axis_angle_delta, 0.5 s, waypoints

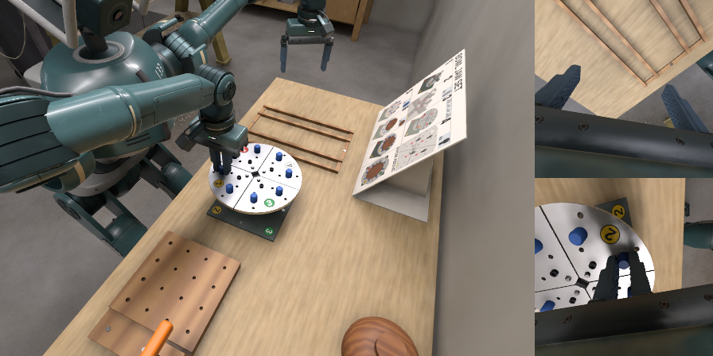R 328 -29 122, 0 0 -100, -100 0 0, 15. L 381 349 204, 0 1 -100, -84 -54 -1, 106. Base. Camera 592 -429 617, -24 62 -75, 91 40 5

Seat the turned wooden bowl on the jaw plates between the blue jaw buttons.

right position: 0.0 -0.1 0.1; rotation: -0.72 -0.09 0.69 0.5; gripper: 5.0
left position: 0.0 0.0 0.0
base: 0.0 0.0 0.0
